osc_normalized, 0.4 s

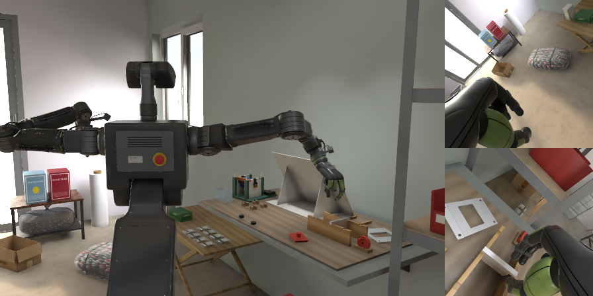R 88 -721 171, 1 1 -100, -82 -58 -1, 27, tips 15 26 125, 24 67 125, 7 68 126, -10 40 66, -21 39 60. L 328 327 310, 1 1 -100, -94 -34 -1, 9, tips 15 -29 124, 15 -64 125, 7 -44 74, -10 -40 66, -22 -39 60. Base. Camera -1374 -224 571, 99 -3 -14, -3 -100 0

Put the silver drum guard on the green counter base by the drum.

[-0.185, -0.102, -0.077, -0.004, 0.004, -0.147, 0.45, 0.000, 0.000, 0.000, 0.000, 0.000, 0.000, 0.000, 0.000, 0.000, 0.000, 0.000, 0.000, 0.000, 0.000, 0.000, 0.000, 0.000, 0.000, 0.002, -0.003, 0.000, 0.81, 0.000, 0.000, 0.000, 0.000, 0.000, 0.000, 0.000, 0.000, 0.000, 0.000, 0.000, 0.000, 0.000, 0.000, 0.000, 0.000, 0.000, 0.000]
